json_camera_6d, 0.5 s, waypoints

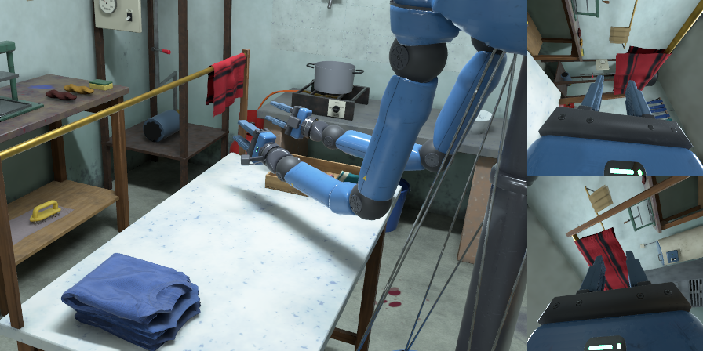R 29 -209 1896, -84 -40 35, -32 91 26, 39. L -68 -134 1760, -63 -52 58, 30 -84 -45, 41. Base. Camera 759, 5 -92 -39
{"right": {"position": [0.029, -0.209, 1.896], "rotation": [0.428, -0.107, 0.898, -0.321, 0.910, 0.262], "gripper": 0.039}, "left": {"position": [-0.068, -0.134, 1.760], "rotation": [-0.720, 0.109, -0.685, 0.296, -0.845, -0.446], "gripper": 0.041}, "base": [0.000, 0.000, 0.000]}

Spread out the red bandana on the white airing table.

{"right": {"position": [-0.041, -0.262, 1.941], "rotation": [0.417, -0.335, 0.845, -0.412, 0.759, 0.504], "gripper": 0.039}, "left": {"position": [-0.121, -0.176, 1.784], "rotation": [-0.574, 0.298, -0.763, 0.410, -0.701, -0.583], "gripper": 0.041}, "base": [0.000, 0.000, 0.000]}
